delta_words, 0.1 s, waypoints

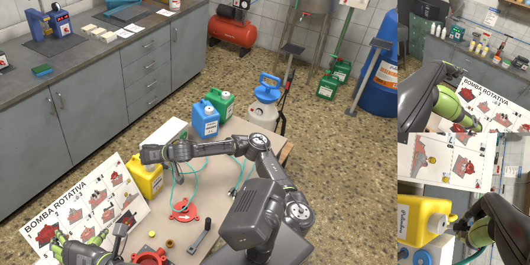R -161 960 919, -21 67 71, -97 -3 -26, 4, tips 12 33 125, 16 58 126, 6 45 63, -10 43 56, -21 42 51. L -271 775 463, -25 52 82, 97 18 19, 96, tips 15 12 123, 21 -106 124, 4 -106 125, -13 -107 122, -28 -104 102. Base. Camera 1180, 3 66 75, 100 -4 0

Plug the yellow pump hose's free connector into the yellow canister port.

R left 3 down 8 near 2 tipaway 0 close 4t503522492i504479491m500500500r500500500l501499501 L right 1 tipaway 0 B500500499
